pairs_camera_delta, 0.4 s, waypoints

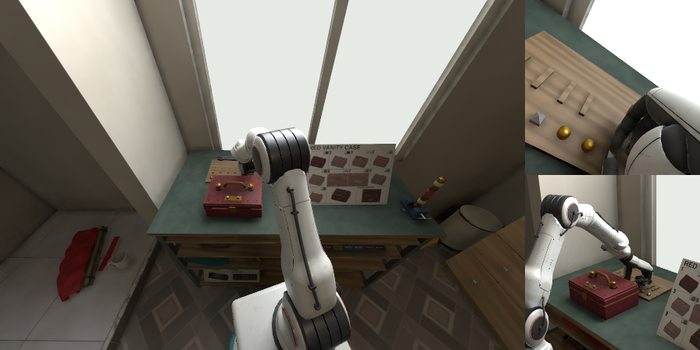R -93 14 1012, 0 78 63, 9 -63 78, 4, tips 25 48 155, 25 85 157, 9 62 105, -14 57 94, -31 55 84. Base. Camera 709, 0 -74 -68

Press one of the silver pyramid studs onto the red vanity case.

position x=+0 y=+0 z=+0 rotation rx=+0.1 ry=+0.0 rz=+0.0 grip=-4 thumb thumb_x=+0 thumb_y=+5 thumb_z=+0 index index_x=+1 index_y=-5 index_z=+0 middle middle_x=+0 middle_y=+0 middle_z=+0 ring ring_x=+0 ring_y=+0 ring_z=-1 little little_x=+0 little_y=+0 little_z=+0
